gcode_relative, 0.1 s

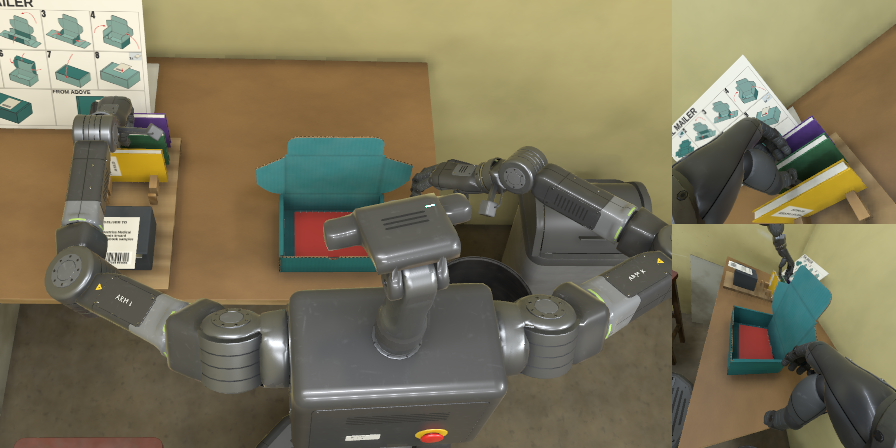R 408 -162 953, -9 18 -98, 57 82 10, 72, tips 15 3 125, 21 90 126, 4 90 126, -13 91 122, -27 91 109. L 622 451 934, 13 -1 -99, -99 5 -13, 21, tips 15 -28 125, 21 -65 126, 4 -65 126, -12 -65 122, -28 -68 109. Base. Camera -437 170 2420, 48 -8 -87, -7 -100 5

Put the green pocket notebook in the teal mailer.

T2 G91 G1 X0.0 Y0.0 Z-2.3 A0.0 B1.0 C0.1 S11.9
T2 M100 (thumb) 0.0 -1.4 0.0
T2 M100 (index) 0.0 2.2 0.0
T2 M100 (middle) 0.0 2.3 0.0
T2 M100 (ring) 0.0 1.6 0.0
T2 M100 (little) 0.0 1.6 0.0
